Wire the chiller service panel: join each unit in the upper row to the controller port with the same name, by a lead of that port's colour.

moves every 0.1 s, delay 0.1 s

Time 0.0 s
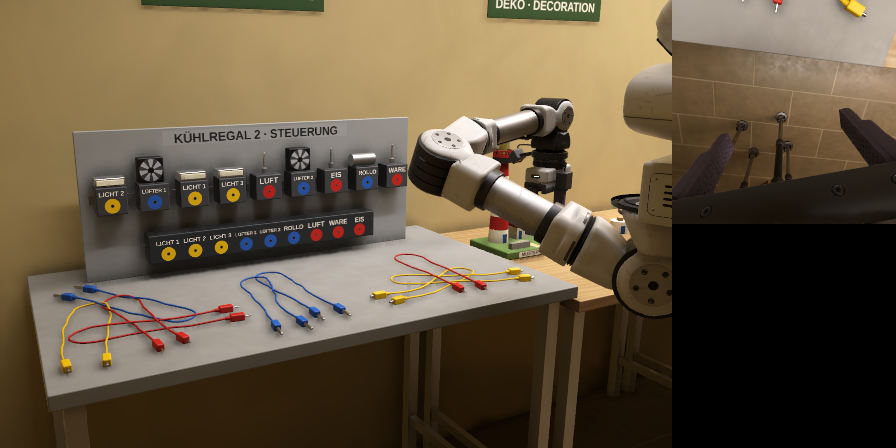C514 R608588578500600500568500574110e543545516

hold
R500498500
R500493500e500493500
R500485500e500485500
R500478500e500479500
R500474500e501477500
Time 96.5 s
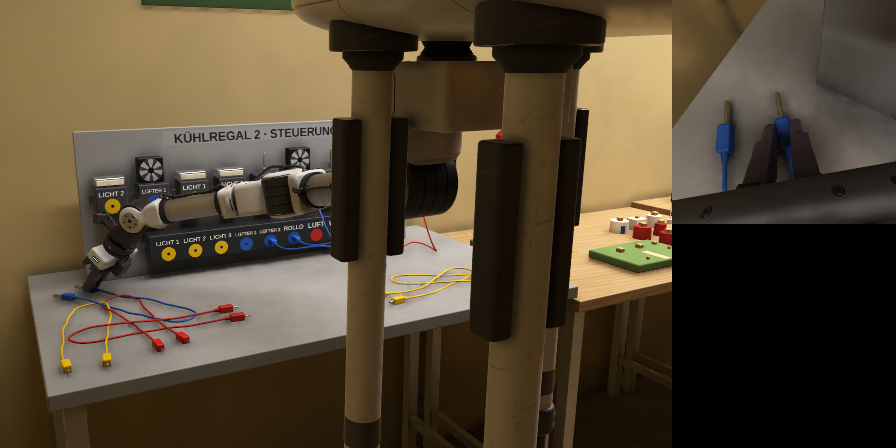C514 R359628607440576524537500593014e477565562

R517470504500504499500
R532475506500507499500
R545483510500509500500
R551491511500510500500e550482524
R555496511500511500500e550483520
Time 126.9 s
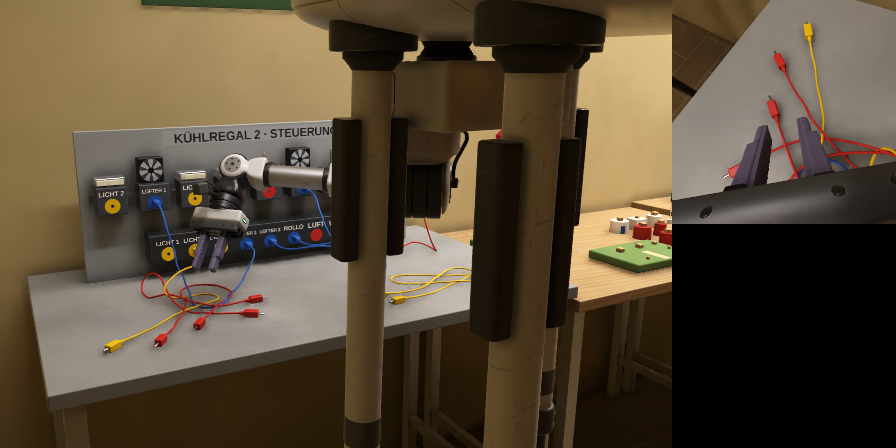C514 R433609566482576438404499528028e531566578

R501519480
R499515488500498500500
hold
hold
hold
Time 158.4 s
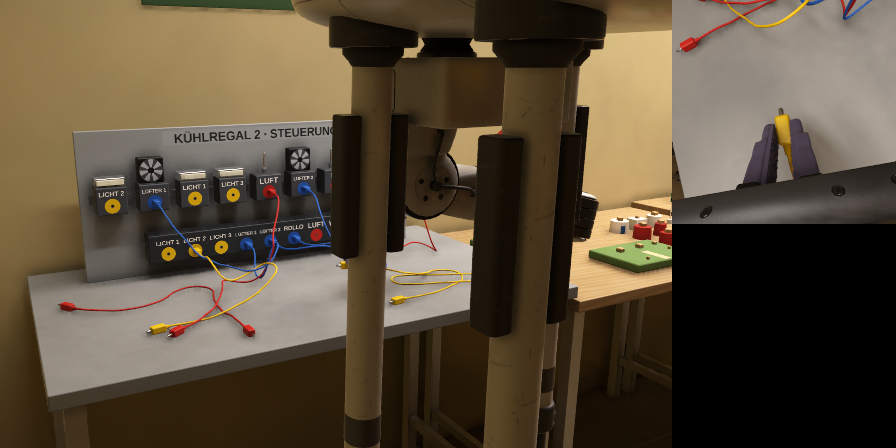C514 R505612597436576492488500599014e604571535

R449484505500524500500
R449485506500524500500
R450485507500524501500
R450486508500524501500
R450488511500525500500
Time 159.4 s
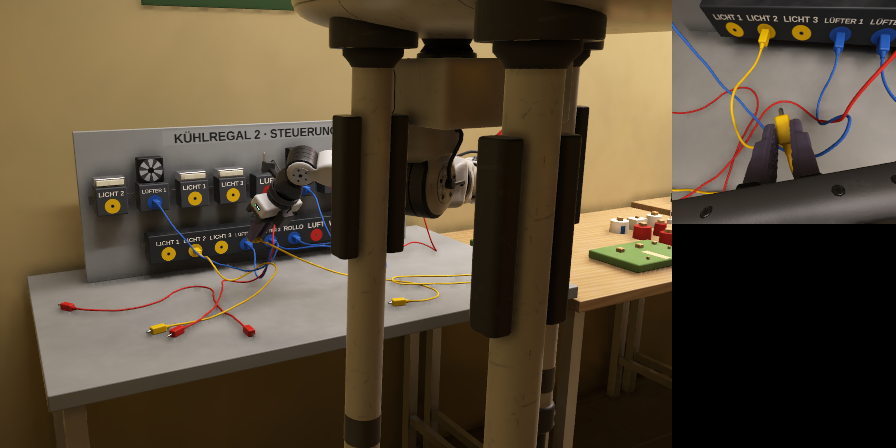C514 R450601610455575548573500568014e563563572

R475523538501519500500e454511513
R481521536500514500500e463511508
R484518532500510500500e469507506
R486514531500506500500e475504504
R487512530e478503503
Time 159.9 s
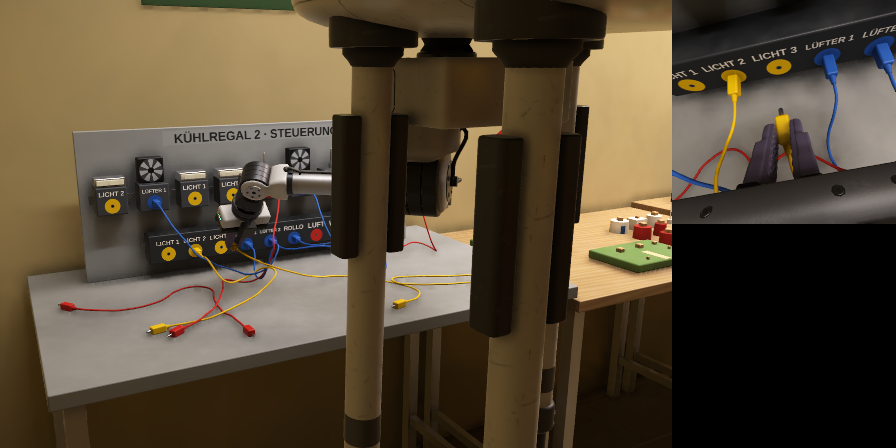C514 R438610628469575559589500546014e544567577

R489510526500501500500e482502502
R492509519
R496505511
R499502504
hold
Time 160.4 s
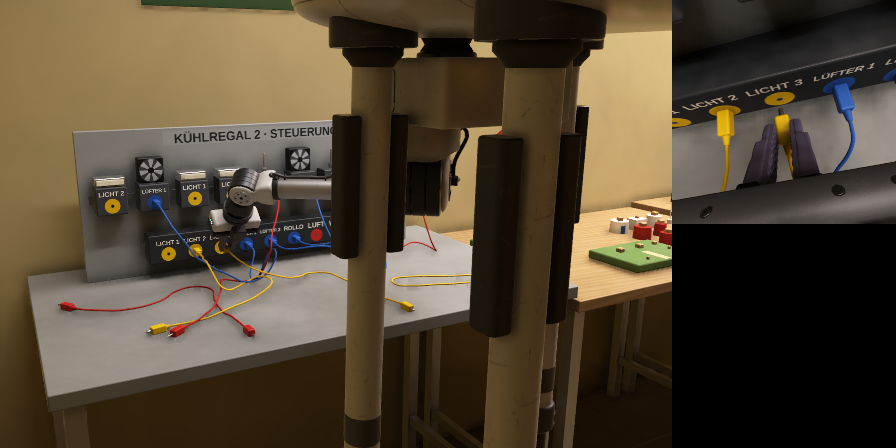C514 R433614638470575560589500545014e538568577

hold
hold
R499502504
R497503508500501499500
R495503509
R495501509501500500500
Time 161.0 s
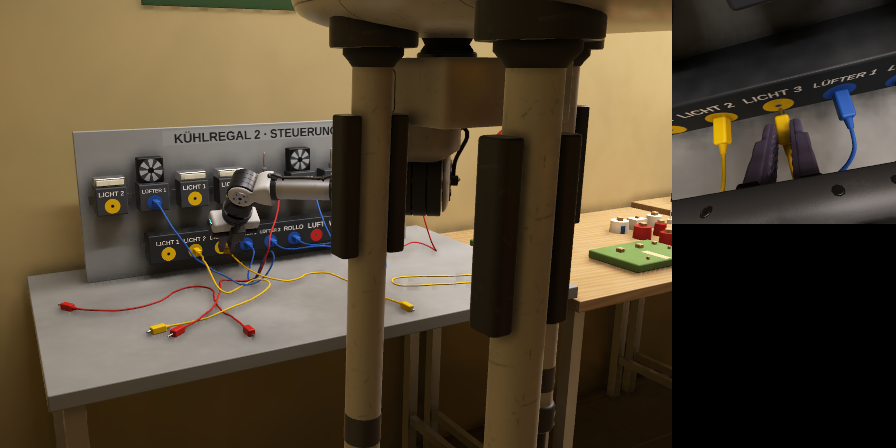C514 R432615641471575560590500544014e535568578

R496501510
R496502511502500501500
R495503512504500501500
R495503512504500502500
R495503512
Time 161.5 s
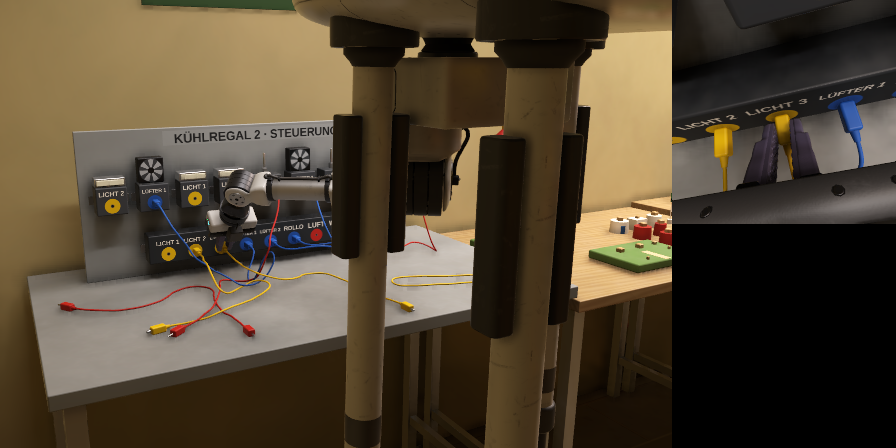C514 R431615643471574561590499544014e533569577

hold
R498501507501500501500e499497501
R501500502499500500500e502495501
R501499501
R501499501
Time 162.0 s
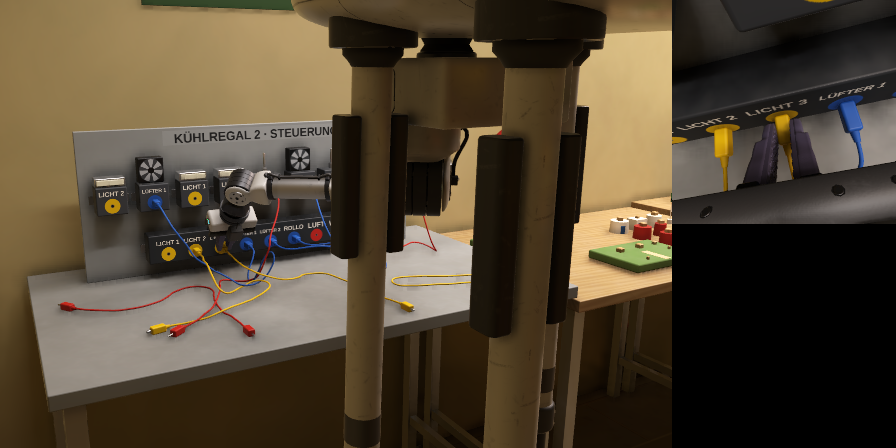C514 R431615643471575560590500545014e534568578

hold
hold
R499500504502500500500
R498501507503501501500
R496502511503501502500
R495503513504500503500
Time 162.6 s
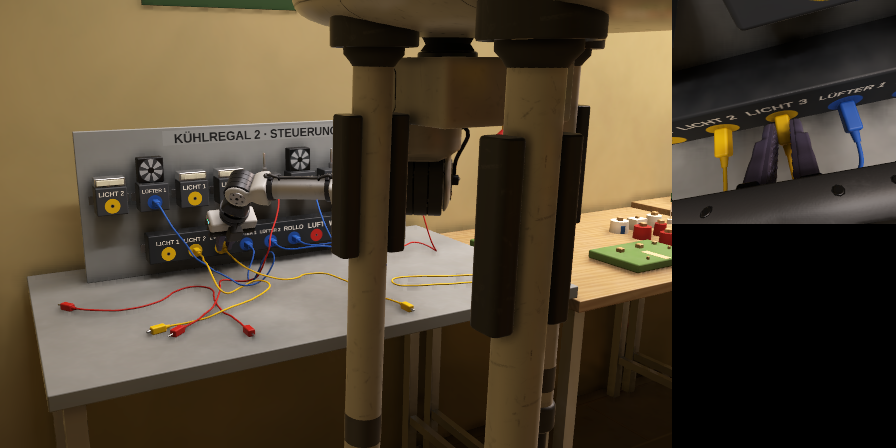C514 R431615643471574560590499544014e533568578

R495503514506499503500
R495504514506499503500
R495503513502501501500
R495502513499502500500
hold
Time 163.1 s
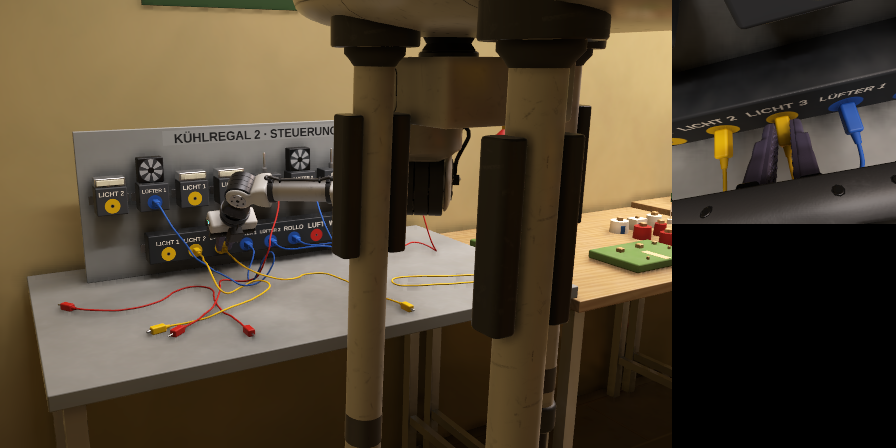C514 R431615643471574561590499544014e533569578

R496502511503500502500
R499501506502500501500
R502499500500500500500
R502499499
R502499498
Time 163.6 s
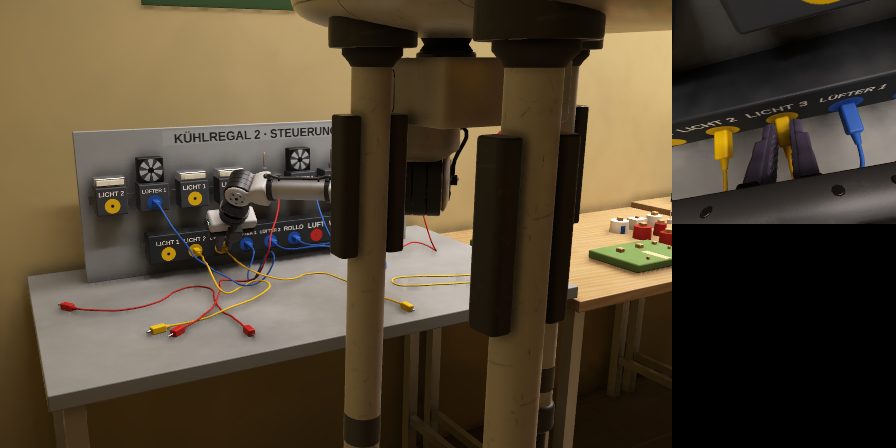C514 R431615643471574560590500544014e533568578

hold
hold
R502499499499500499514
Re501495501
hold
hold
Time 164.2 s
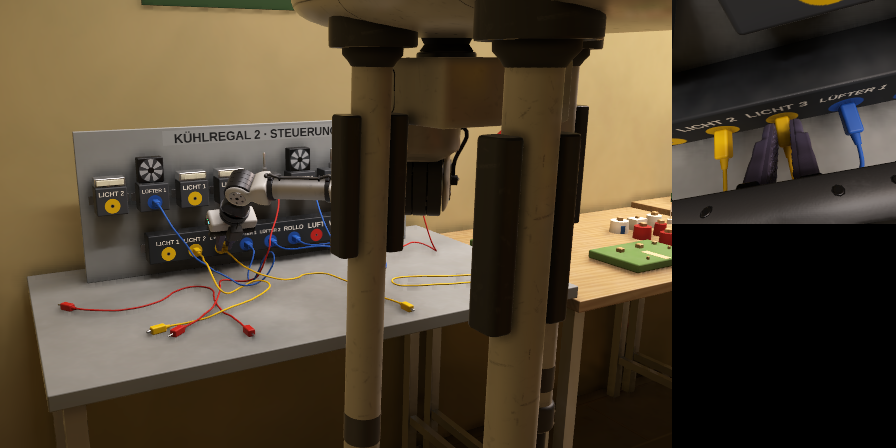C514 R431615643471574560590499545022e534568578

hold
hold
R502495495
R506485488
R510476481
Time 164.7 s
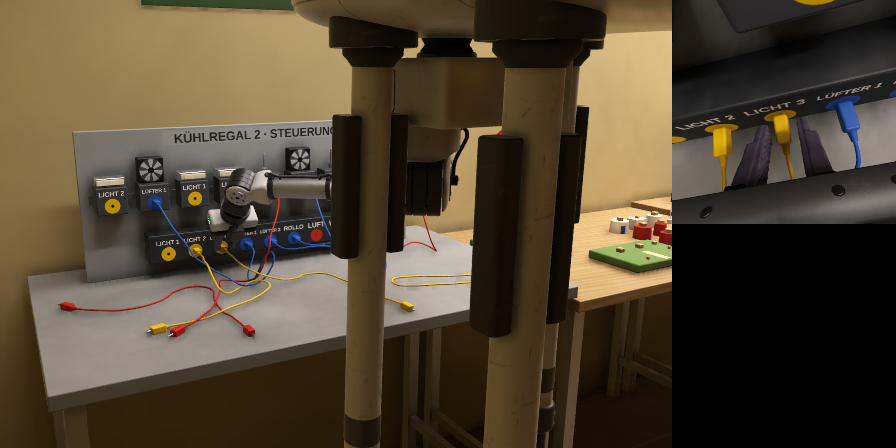C514 R432613642471575560590499544028e536567578

R512471477e518486501
R513467473e519482501
R516463469499500500500
R520462466498497499500
R524465466498492499500
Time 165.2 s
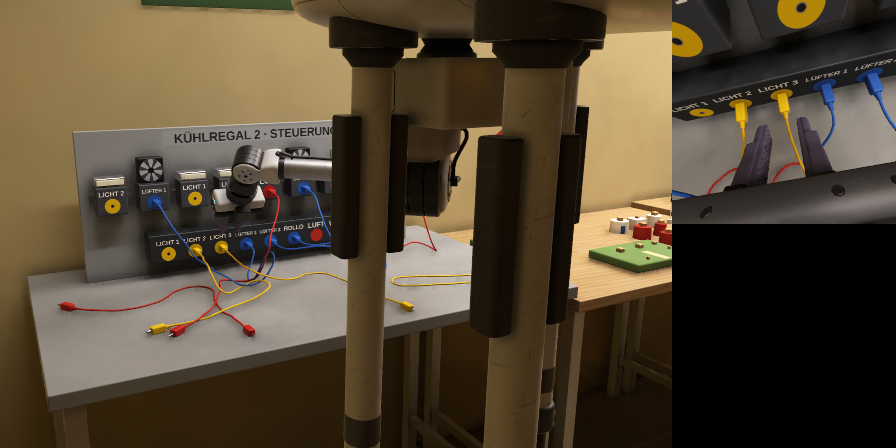C514 R438599629471575560590500544028e544560578

R527475470498484499500e542489490
R529488477499477500500e550497484
R529498484499473500500e550504480
R528504488499471500500e545509478
R526505489500470501500e540510477
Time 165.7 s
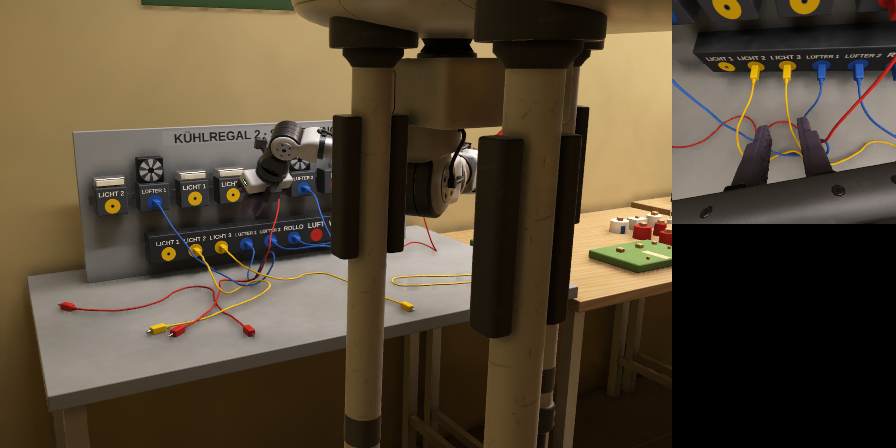C514 R452588615455576546572500570028e566557572

R526506490500471501500
R527506490500471500500
R527506490500471500500
R527506490500471501500
R527506490500470501500
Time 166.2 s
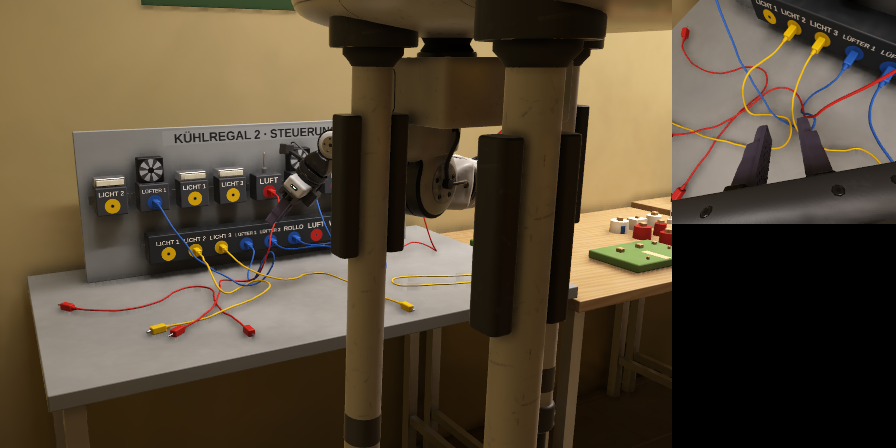C514 R467592610438577517527500596028e583563561

R527506489500470500500
R527507489501471500500e501507497
R527507490501471500500e500504499
R528506490500471500500e497502502
R528506490500471500500e495501504
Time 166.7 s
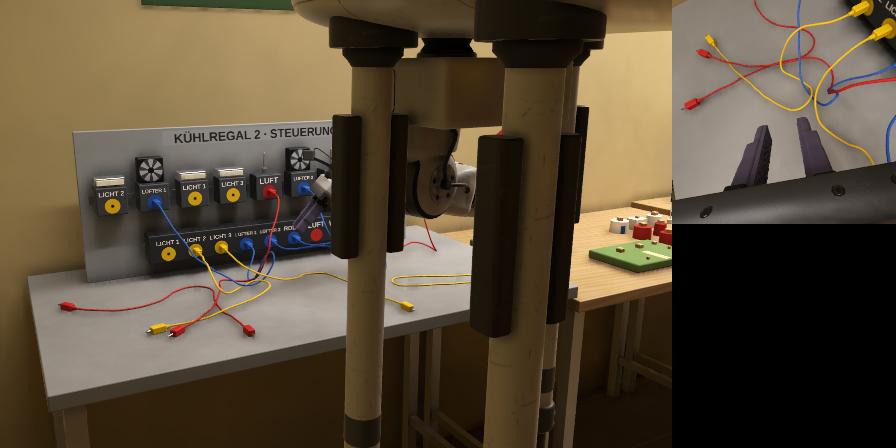C514 R481595604438576484474500597028e586570557

R528507490500471500500e494499505
R528507490500471500500e493498506
R528507490501471500500e492495508
R528507490501471500500e494493507
R528507490500471500500e497479508
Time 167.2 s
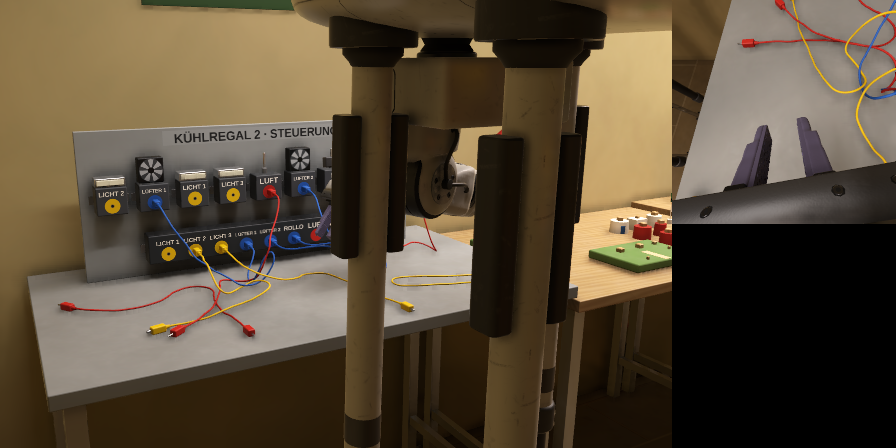C514 R496599599454576454429500570028e583569559

R527507490500471500500e498468509
R528507490500471500500e498460509
R529507490500471500500e496460508
R529507491500471500500e496458506
R528507490500472500500e494459505
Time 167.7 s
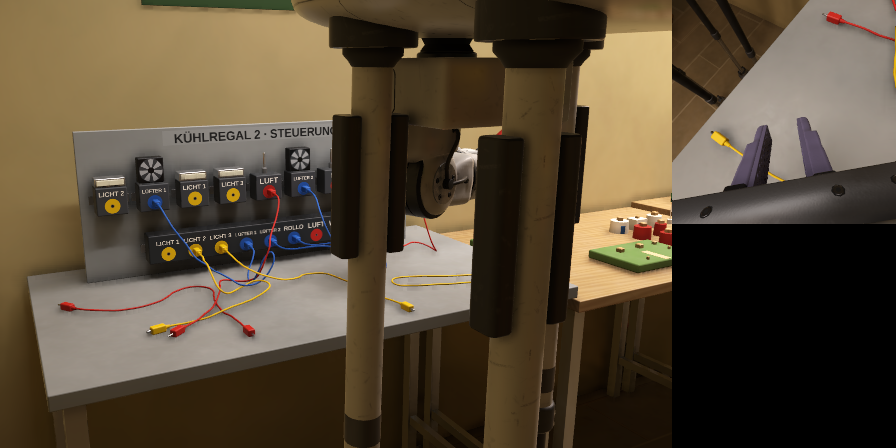C514 R512602593487576437402500519028e581549564

R528507490500472500500e492462504
R529506490500471500500e494467501
R529509489500471500500e496475499
R528511488500473501500e501485497
R526515487500476501500e506494495
